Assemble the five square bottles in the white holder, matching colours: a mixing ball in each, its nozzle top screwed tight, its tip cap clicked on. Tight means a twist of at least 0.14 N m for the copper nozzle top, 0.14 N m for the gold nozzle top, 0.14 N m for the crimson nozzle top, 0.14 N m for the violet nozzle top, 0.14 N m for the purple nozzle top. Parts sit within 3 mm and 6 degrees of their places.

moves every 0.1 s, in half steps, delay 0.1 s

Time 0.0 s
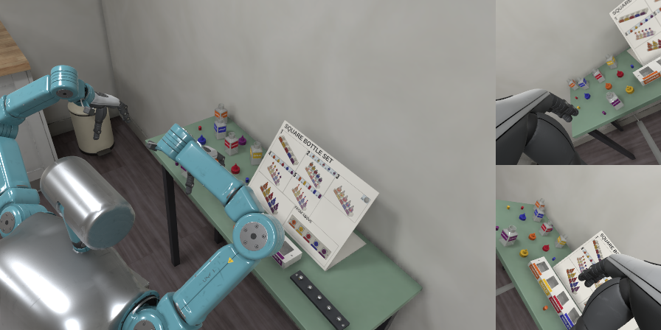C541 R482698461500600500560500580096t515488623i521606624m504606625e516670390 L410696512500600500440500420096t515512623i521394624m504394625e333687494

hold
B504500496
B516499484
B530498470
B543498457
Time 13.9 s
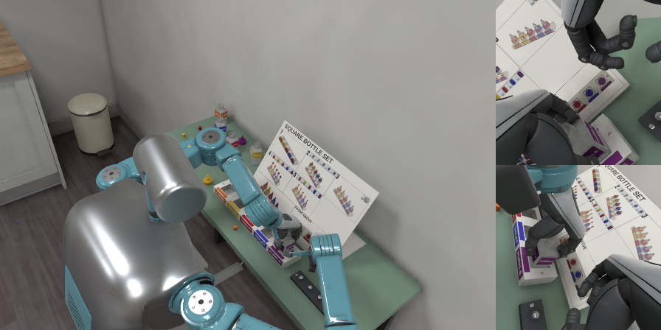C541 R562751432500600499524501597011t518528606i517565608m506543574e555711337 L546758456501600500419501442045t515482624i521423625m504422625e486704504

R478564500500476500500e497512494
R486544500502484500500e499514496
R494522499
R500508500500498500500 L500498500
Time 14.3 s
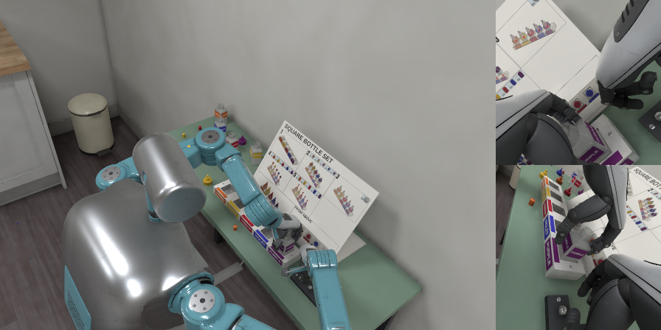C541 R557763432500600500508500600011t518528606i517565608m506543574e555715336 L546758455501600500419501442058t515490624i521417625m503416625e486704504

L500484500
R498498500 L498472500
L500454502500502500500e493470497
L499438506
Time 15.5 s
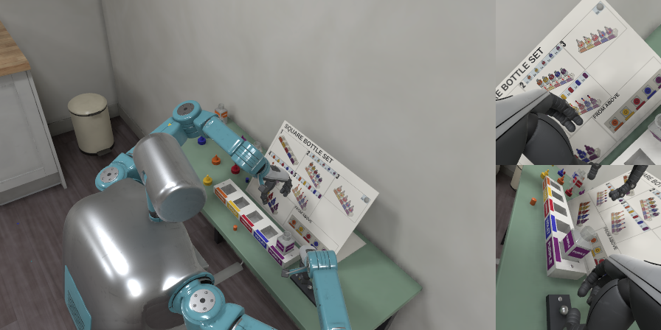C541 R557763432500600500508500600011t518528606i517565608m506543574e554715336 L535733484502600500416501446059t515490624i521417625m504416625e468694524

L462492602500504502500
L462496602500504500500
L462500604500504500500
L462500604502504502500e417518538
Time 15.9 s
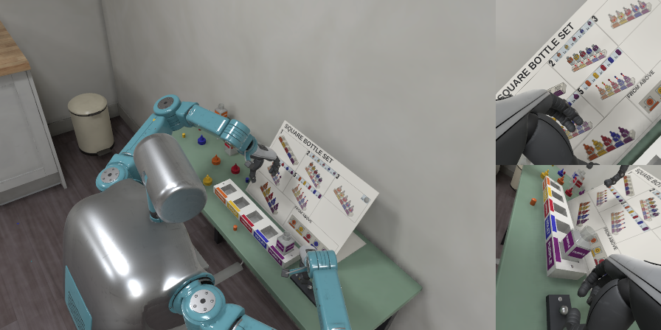C541 R557763432500600500508500600011t518528606i517565608m506543574e555715336 L527732506501600499414501449059t515490624i521417625m504416625e451698537

L462502604502506502500e420516529
L462504602e423522525
L462506602500504500500e430520518
L462508604500504500500
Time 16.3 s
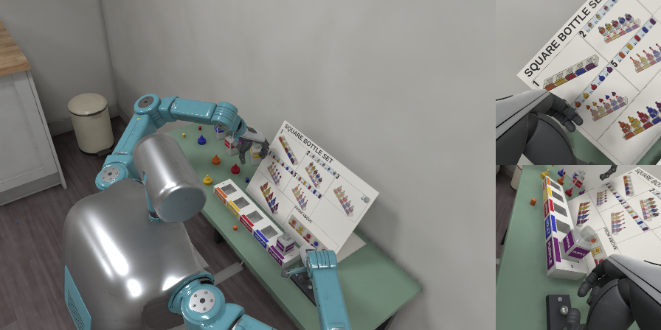C541 R557763432500600500508500600011t518528606i517565608m506543574e554715336 L519733528501600500412501452059t515490624i521417625m504416625e434702544

L462508604500504500500
L462510602500504500500
L464510601500504500500
L462510602500504500500
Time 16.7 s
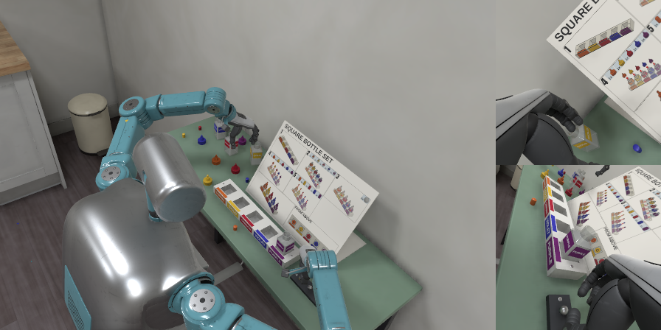C541 R557763432500600500508500600011t518528606i517565608m506543574e554715336 L510735552501600500410500456059t515490624i521417625m504416625e418708547

L462512602500504502500
L462514602502504500500
L462514602502504500500e480506499
L462516602502504500500e490502500
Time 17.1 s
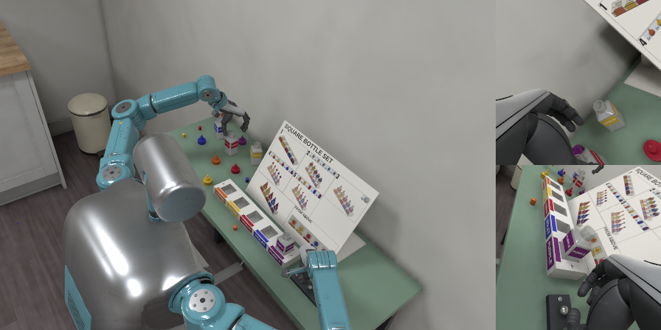C541 R557763432500600500508500600011t518528606i517565608m506543574e554715336 L503737572501600500409500458059t515490624i521417625m504416625e414711547

L464518601500504500500
L464520599500504500500
L465520595502504500500
L469520584502504502500
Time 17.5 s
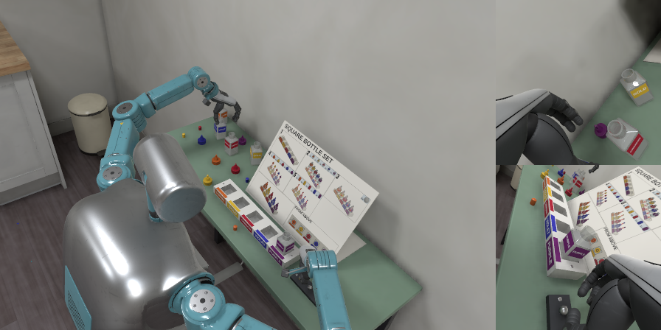C541 R557763432500600500508500600011t518528606i517565608m506543574e555715336 L495741593500600499408500461059t515490624i521417625m504416625e414712547

L476516565
L483514545502502500500
L492508526
hold
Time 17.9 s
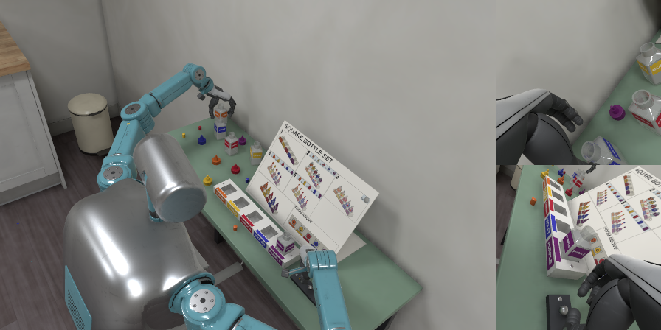C541 R557763432500600500508500600011t518528606i517565608m506543574e555715336 L490744606500600500407500463059t515490624i521417625m504416625e421712547

hold
hold
L498518500
L496540501500498502500
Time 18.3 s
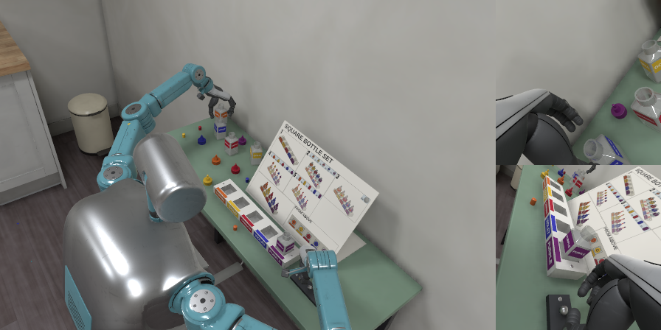C541 R557763432500600500508500600011t518528606i517565608m506543574e555715336 L490745606500600500407501463059t515490624i521417625m504416625e422712547

L496554501
L498554500
L500544500
L500530500e496504501
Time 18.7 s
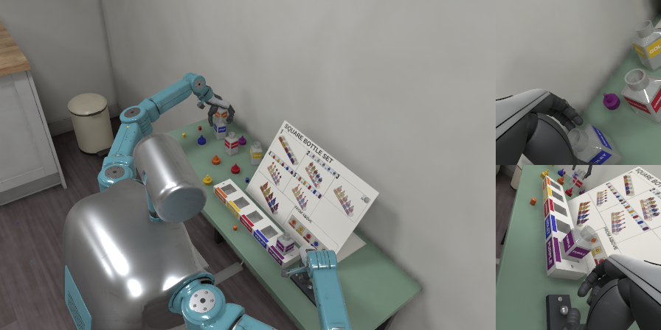C541 R557763432500600500508500600011t518528606i517565608m506543574e555715336 L489756606499600500407500462059t515490624i521417625m504416625e419717547

L500516500
L500504500
hold
hold
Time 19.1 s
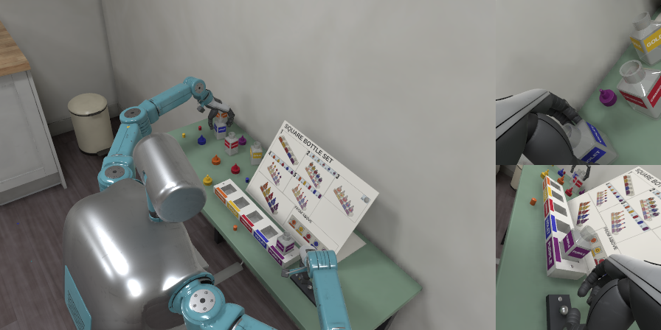C541 R557763432500600500508500600011t518528606i517565608m506543574e554715336 L489759606500600500407500462059t515490624i521417625m504416625e419717547

Lt500493500i500506500m501505500
L500502500t500487500i500511500m501511500
Lt500488500i500512500m500512500
Lt501500500i500501500m500501500
Lt501495500i500503500m500499500
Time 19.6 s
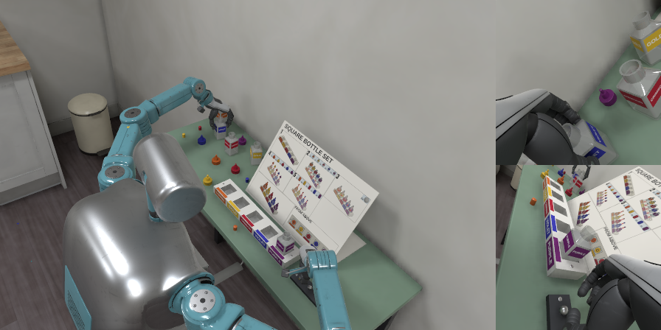C541 R557763432500600500508500600011t518528606i517565608m506543574e554715336 L489759606500600500407500462040t515480624i521426625m504426625e419717547

Lt501486497i500508498m500502499
Lt501479495i500514497m500507498
L500498500
L500484500t502481496i499515497m500508499
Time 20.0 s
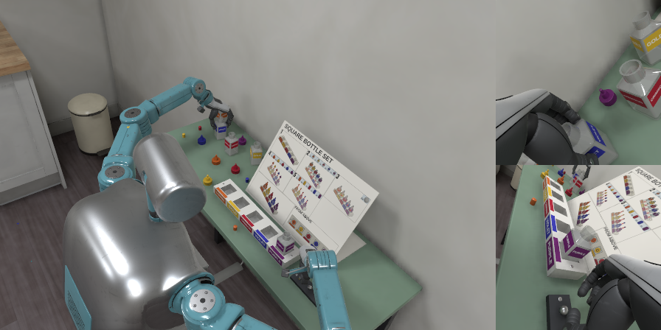C541 R557763432500600500508500600011t518528606i517565608m506543574e555715336 L489759606500600500407500462037t515478624i521426625m504425625e419718547

L500468500
L502448498
L503434493t502480495i500514497m500506498
L508422476500498500500
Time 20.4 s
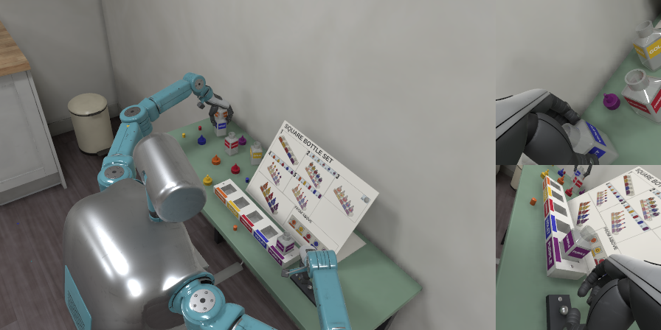C541 R557763432500600500508500600011t518528606i517565608m506543574e555715336 L489753606500600500407500462037t515479624i521427625m504427625e419715547

L515420455500496500500
L521428432500494502500
L527440417
L529454408500496500500e479482497
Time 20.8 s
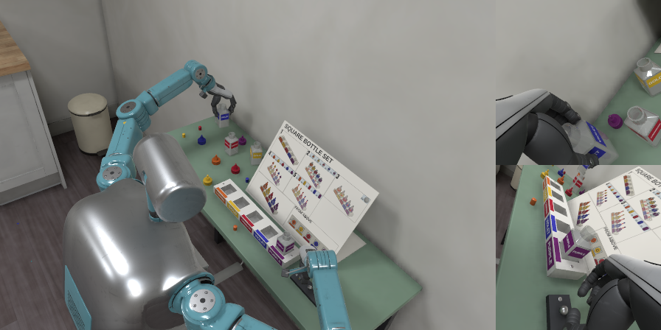C541 R557763432500600500508500600011t518528606i517565608m506543574e554715336 L493736597499600501408500460037t515479624i521427625m504427625e417710547

L533464403498496500500e485482496
L532472399498496500500
L534478399498496500500
L534482399498496500500
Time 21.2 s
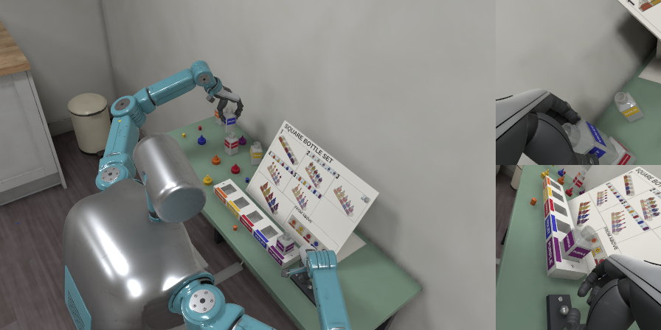C541 R557763432500600500508500600011t518528606i517565608m506543574e555715336 L499728577499600501410500457037t515479624i521427625m504427625e414707546

L536484399500496500500
L536488397500496500500
L536490397498494500500e532480497
L534494397e536474494
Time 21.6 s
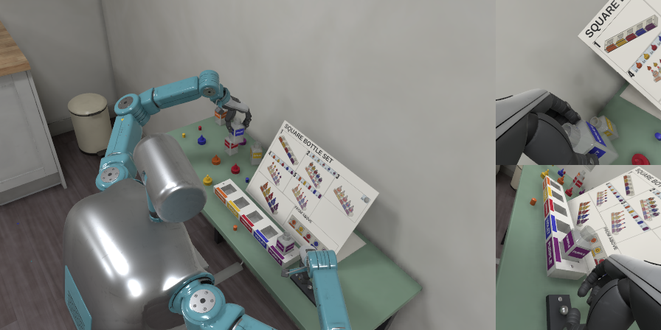C541 R557763432500600500508500600011t518528606i517565608m506543574e555715336 L507725555499600501411500454037t515479624i521427625m504427625e418704546

L534496397498496500500
L534498397498496500500
L536500397500496500500
L536504397500496500500
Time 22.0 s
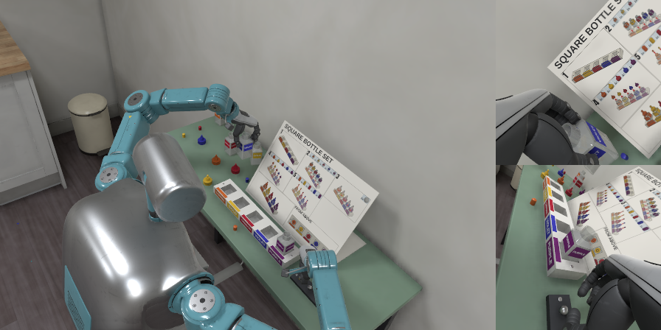C541 R557763432500600500508500600011t518528606i517565608m506543574e555715336 L515724530499600500413499450037t515479624i521427625m504427625e432698544

L535506395498496500500
L534510397498496500500e572474468
L534512399500496498500
L534518399500496500500
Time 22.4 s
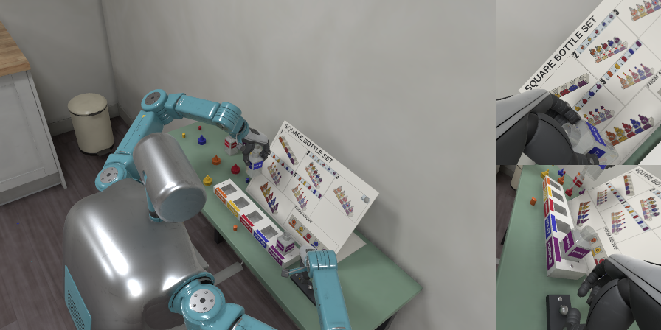C541 R557763432500600500508500600011t518528606i517565608m506543574e555715336 L522725510499600500415499448037t515479624i521427625m504427625e443694539

L534522399500496500500
L532530401500494500500
L531538404e574494443
L528548414500496500500
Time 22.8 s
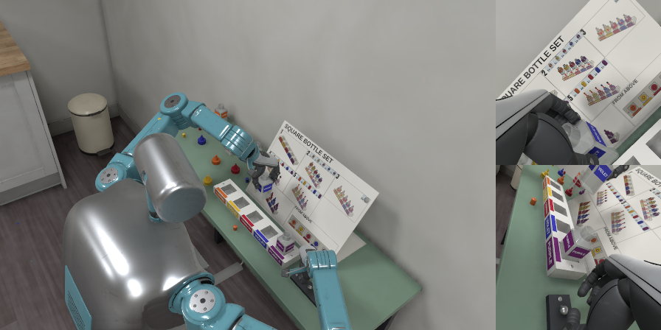C541 R557763432500600500508500600011t518528606i517565608m506543574e555715336 L529730489499600500417499445037t515479624i521427625m504427625e460692530

L524556427500496498500
L518560450
L509558470498498500500
L504546487498498500500
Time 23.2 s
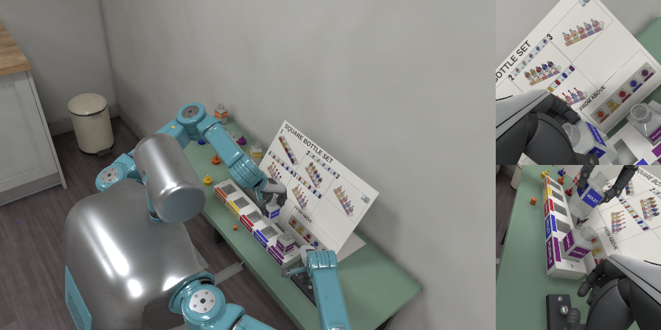C541 R557763432500600500508500600011t518528606i517565608m506543574e555715336 L534741473500600501418500443037t515479624i521427625m504427625e473694520

L501534496
L500518500
hold
hold
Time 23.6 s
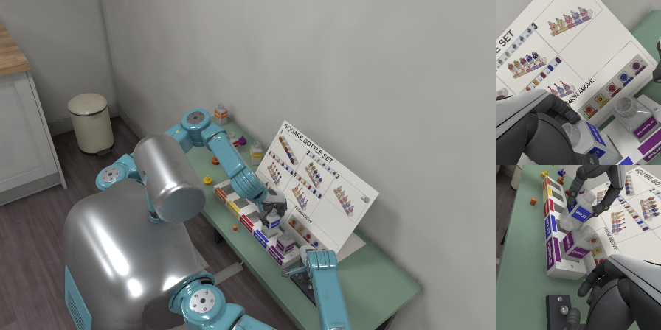C541 R557763432500600500508500600011t518528606i517565608m506543574e555715336 L535749471499600500419499442037t515479624i521427625m504427625e475698519

L500500500
L500502500502498500500
L498506500
L498508500
L500510500
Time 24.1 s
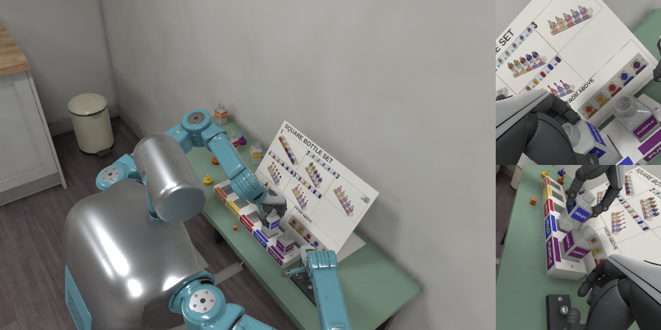C541 R557763432500600500508500600011t518528606i517565608m506543574e555715336 L535749472500600501419500441037t515479624i521427625m504427625e475699519

L500510500
L500510500
L500510500
L500512500
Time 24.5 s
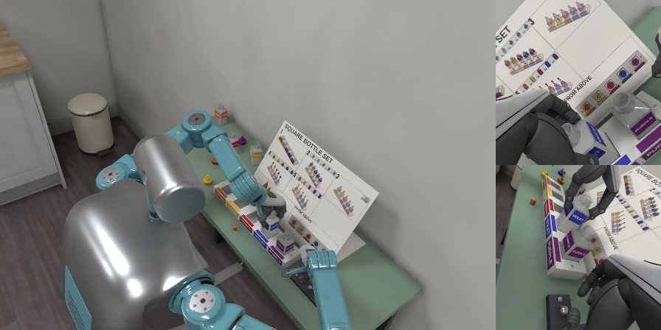C541 R557763432500600500508500600011t518528606i517565608m506543574e555715336 L534752472500600501419500441037t515479624i521427625m504427625e475700519

L500512500
L500510500e501496496
L500510500e501496496
L500510500e500500500
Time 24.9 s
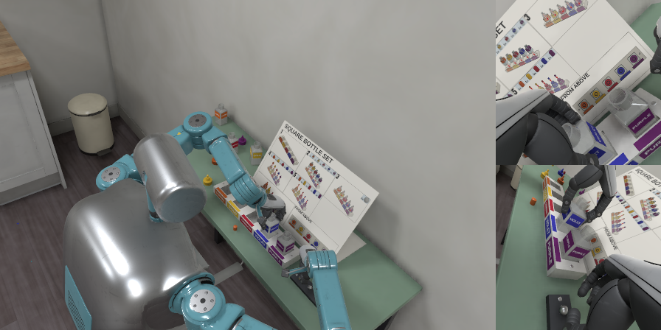C541 R557763432500600500508500600011t518528606i517565608m506543574e555715336 L534754472499600501419500441037t515479624i521427625m504427625e476701519

L500512500e502506500
L500510500e502508500
L500510500
L500510500
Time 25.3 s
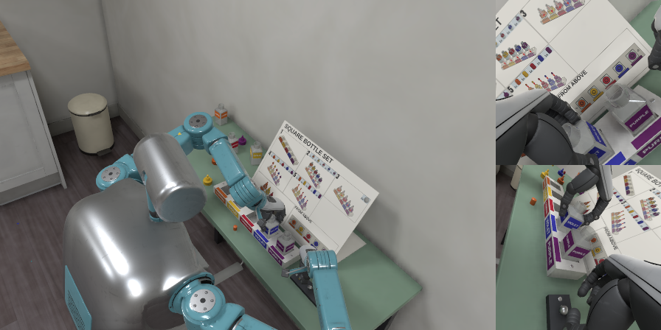C541 R557763432500600500508500600011t518528606i517565608m506543574e554715336 L535756472500600501419500441037t515479624i521427625m504427625e476701519

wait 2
Lt501485497i499510498m501504499
L500500500t500495499i500504499m500502499
Lt500501500i500499500m500499500
L500498500t500501500i500499500
L500488500t500501500i500498500m500498500
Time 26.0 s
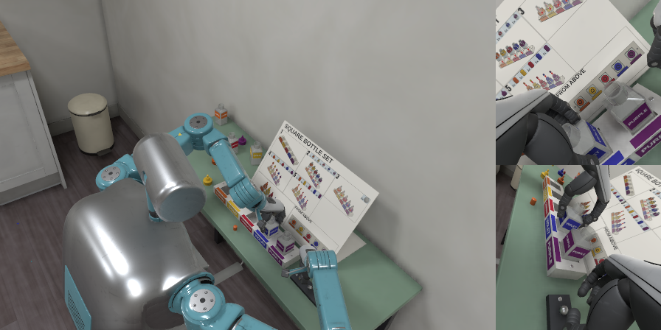C541 R557763432500600500508500600011t518528606i517565608m506543574e554715336 L534757472500600501419500441040t515481624i521426625m504426625e476702519

L500472500t500502500i500498500m500498500
L500450500t500506500i500494500m500494500
L499434506t500509500i500492500m500492500
L492424526i500493500
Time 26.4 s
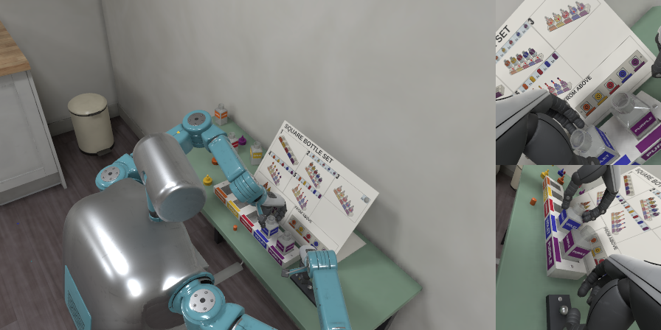C541 R557763432500600500508500600011t518528606i517565608m506543574e554715336 L534749472500600501419500441048t515485624i521422625m504421625e475699519

L485426547
L478438573e442472544
L472454590
L470472600500498500500
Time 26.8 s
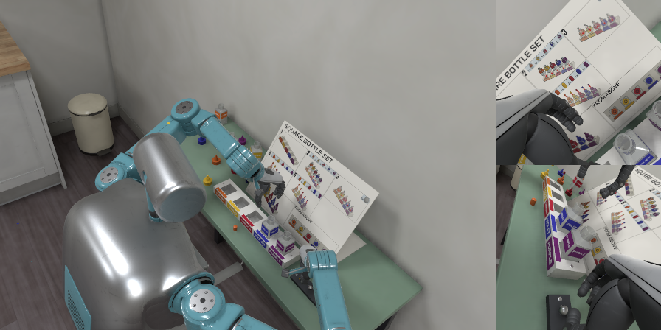C541 R557763432500600500508500600011t518528606i517565608m506543574e554715336 L531735484500600501419500441059t515490624i521416625m504416625e467693525

L469484605
L469490606
L469494606500500500500e418514544
L469500606
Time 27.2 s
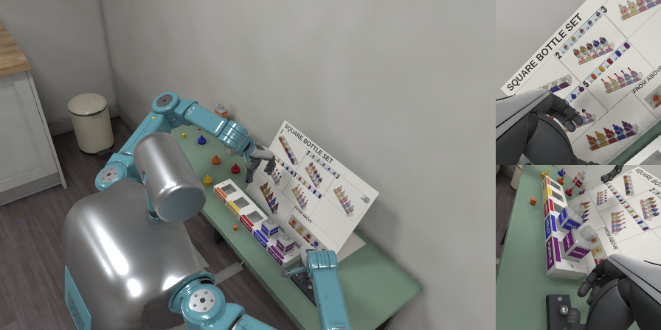C541 R557763432500600500508500600011t518528606i517565608m506543574e554715336 L524732506500600500420500441059t515490624i521416625m504416625e451695537

L469504605
L469508605
L469510606
L469512606
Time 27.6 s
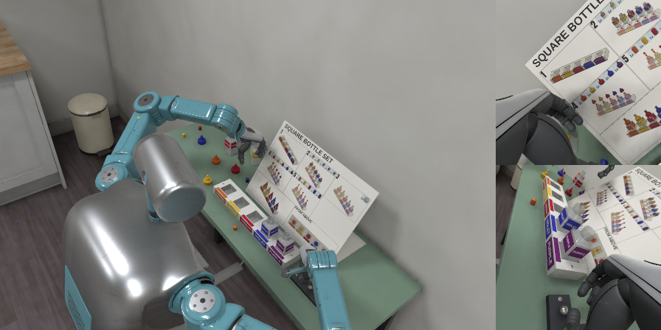C541 R557763432500600500508500600011t518528606i517565608m506543574e554715336 L517733532500600500420500441059t515490624i521416625m504416625e431701545

L469514606e439518510
L469516605
L469518605
L469524605
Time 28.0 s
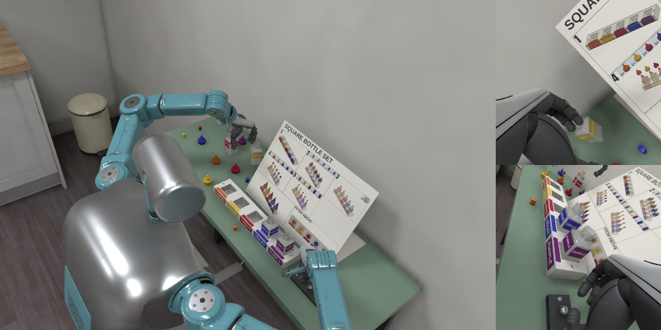C541 R557763432500600500508500600011t518528606i517565608m506543574e554715336 L511736551500600500420500441059t515490624i521416625m504416625e421705546

L470526602
L471526594
L474524585
L481522566
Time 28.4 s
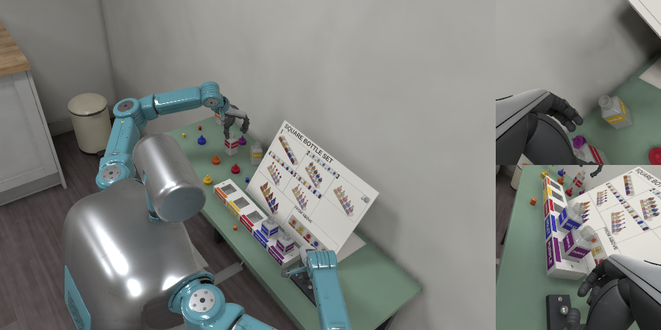C541 R557763432500600500508500600011t518528606i517565608m506543574e554715336 L504741573500600500420500441059t515490624i521416625m504416625e415709547

L487516547
L494508523
hold
L500500500
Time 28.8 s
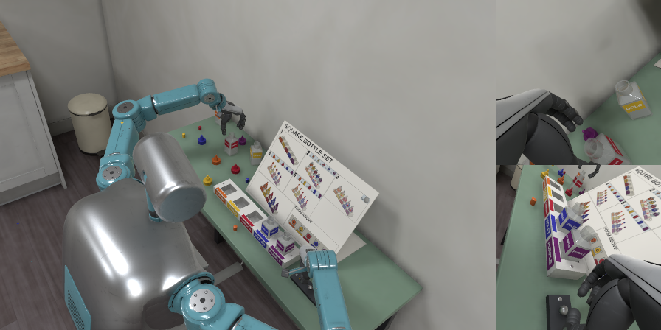C541 R557763432500600500508500600011t518528606i517565608m506543574e554715336 L502744581500600500420500441059t515490624i521416625m504416625e414711547

hold
L500504500
L500522500500498498500
L500542500e494506501
L500554502
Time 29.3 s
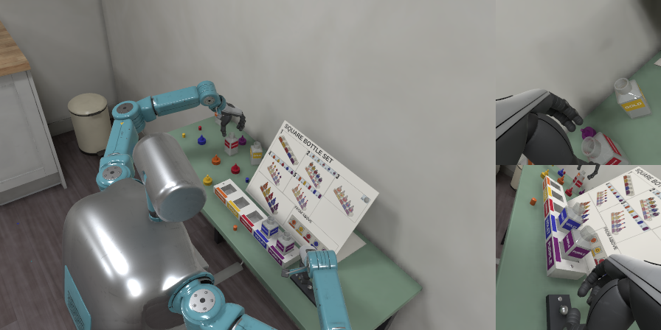C541 R557763432500600500508500600011t518528606i517565608m506543574e554715336 L502747581500600500420501440059t515490624i521416625m504416625e414712547

L500554500
L500546500
L500532500
L500516500
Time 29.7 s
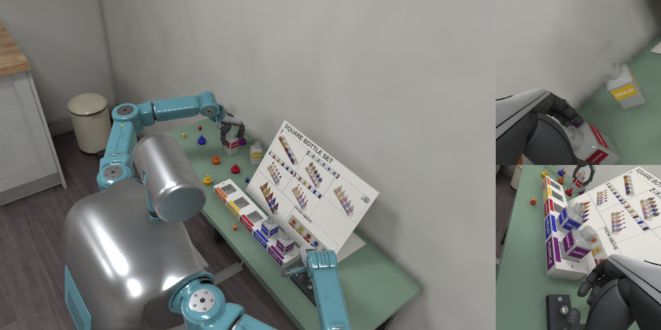C541 R557763432500600500508500600011t518528606i517565608m506543574e554715336 L502757581501600500420501440059t515490624i521416625m504416625e412715547

L500506498498500500500
hold
hold
Lt500496500i500503500m500502500
L500502502t500490500i500508500m500508500
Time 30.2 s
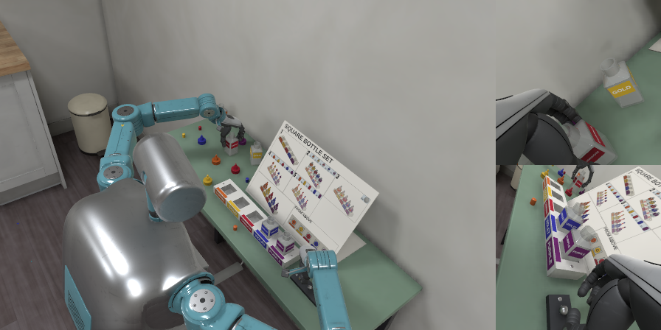C541 R557763432500600500508500600011t518528606i517565608m506543574e554715336 L502759581500600500420500440059t515490624i521416625m504416625e412715547

Lt500487500i500512500m500512500
Lt500489500i500511500m500511500
Lt500498500i500502500m501500500
Lt501491498i500504499m500500499
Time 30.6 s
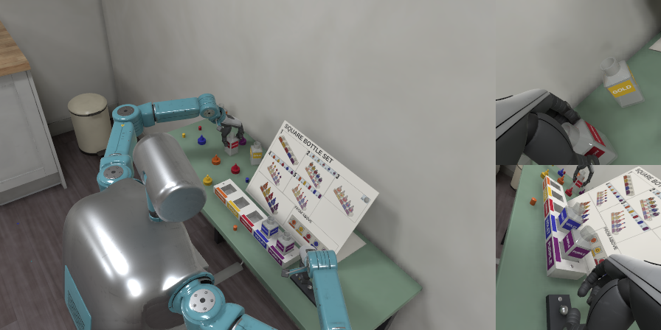C541 R557763432500600500508500600011t518528606i517565608m506543574e554715336 L502759581500600500420500440039t515480625i521426626m504426625e412715547

Lt502483496i500509498m500503499
L500498500t502481495i500512497m500506498
L500484498t501481496i499515497m500508499
L501470496
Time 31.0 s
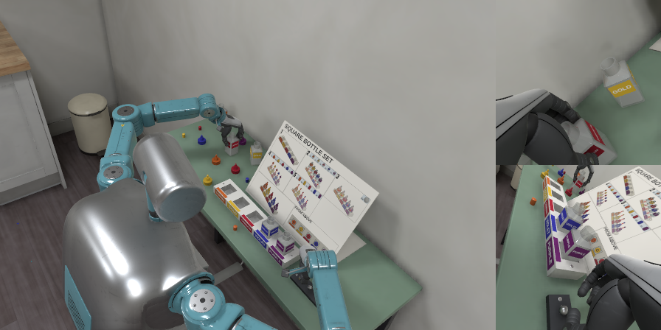C541 R557763432500600500508500600011t518528606i517565608m506543574e554715336 L502759581500600500420500440037t516478624i521426625m504425625e412715547

L504456485
L509446466t501480495i500514497m500507498
L515444441
L518450422
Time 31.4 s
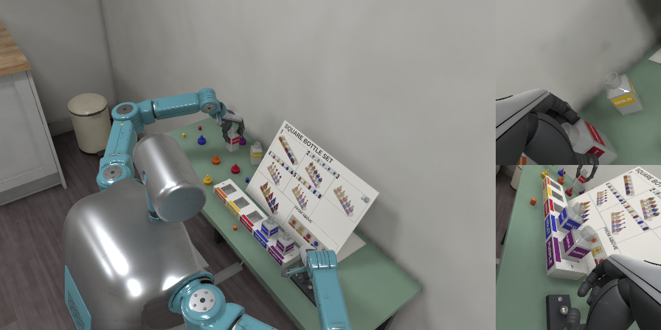C541 R557763432500600500508500600011t518528606i517565608m506543574e554715336 L503750578501600500420500440037t515479624i521427625m504427625e413713547

L521458409e510474498
L522466401
L523474397500502500500
L523478397
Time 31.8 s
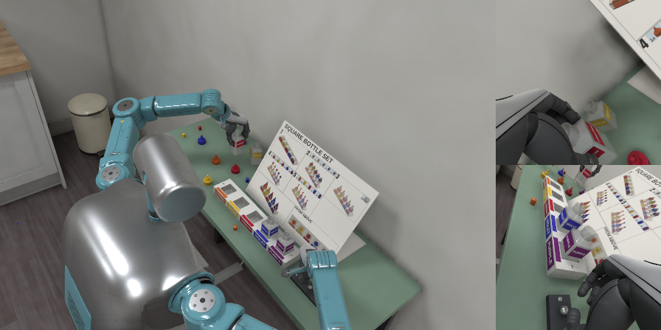C541 R557763432500600500508500600011t518528606i517565608m506543574e554715336 L507741559501600500420501440036t515479624i521427625m504427625e415708546

L523482397
L525486396
L525490396e555472491
L525492396e559472488
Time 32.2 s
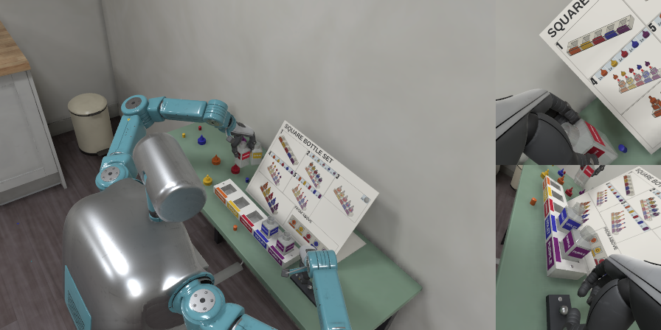C541 R557763432500600500508500600011t518528606i517565608m506543574e555715336 L512737537501600500420501440036t515479624i521427625m504427625e424705546

L523494395
L523500395498502502500
L523504395
L523510397
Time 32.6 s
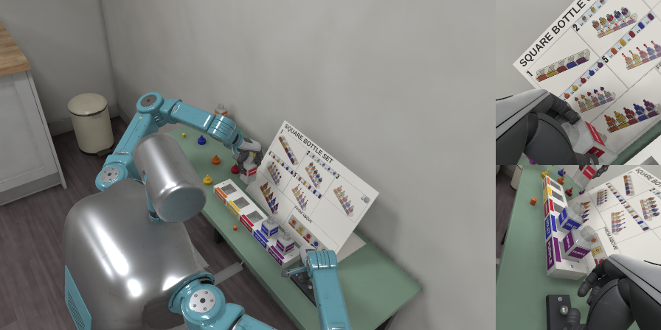C541 R557763432500600500508500600011t518528606i517565608m506543574e555715336 L517736514501600500420500441036t515479624i521427625m504427625e438700542

L522520403e577486463
L522530413e569488462
L516538435500502498500e554506471
L509544456e539516479
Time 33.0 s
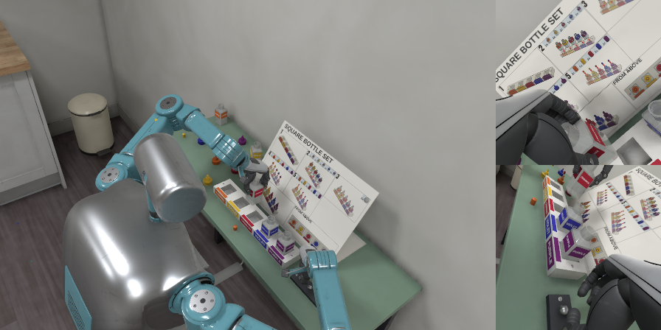C541 R557763432500600500508500600011t518528606i517565608m506543574e555715336 L522740493500600500419500441036t515479624i521427625m504427625e455697535

L505540479
L503532493
L500516498
hold
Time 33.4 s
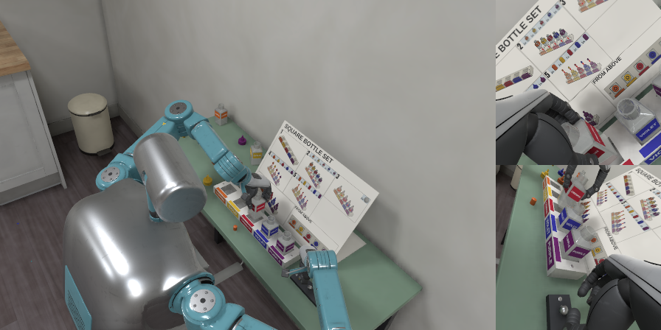C541 R557763432500600500508500600011t518528606i517565608m506543574e555715336 L524748487501600500419501442036t515479624i521427625m504427625e460700533

hold
hold
L500502502500500502500
L498506502
L498510500
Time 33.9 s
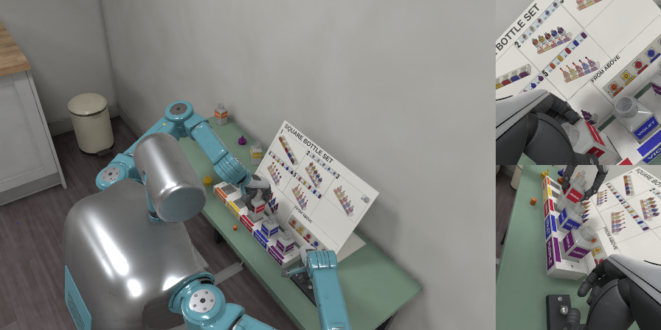C541 R557763432500600500508500600011t518528606i517565608m506543574e555715336 L524749487501600500419500442036t515479624i521427625m504427625e460701533

L498510500
L500510500
L500510500
L500510500
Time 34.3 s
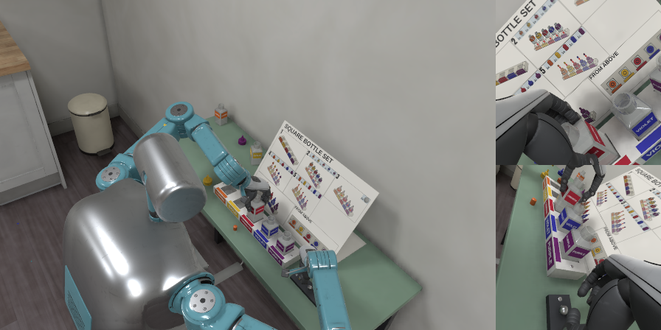C541 R557763432500600500508500600011t518528606i517565608m506543574e555715336 L523751487500600500419500442036t515479624i521427625m504427625e460702533

L500510500
L500512500
L500512500
L500510500
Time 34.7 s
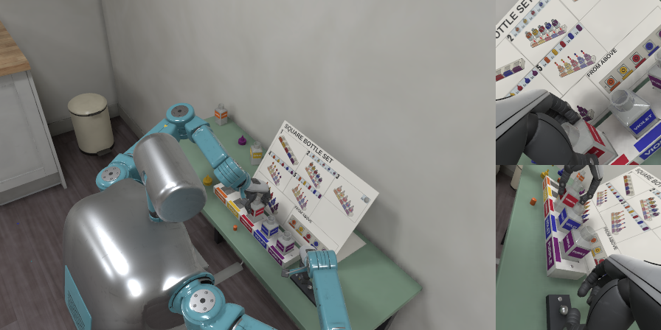C541 R557763432500600500508500600011t518528606i517565608m506543574e555715336 L523754487500600500419500442036t515479624i521427625m504427625e461703533

L500510500
L500510500t503480495
L500510500
L500510500
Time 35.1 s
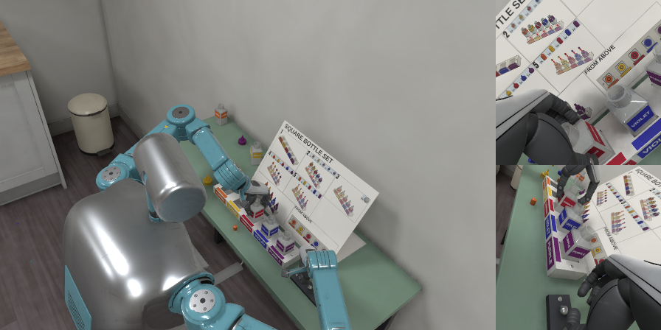C541 R557763432500600500508500600011t518528606i517565608m506543574e555715336 L523756487500600500419500442036t515479624i521427625m504427625e461704533

L500512500
L500508500
hold
hold
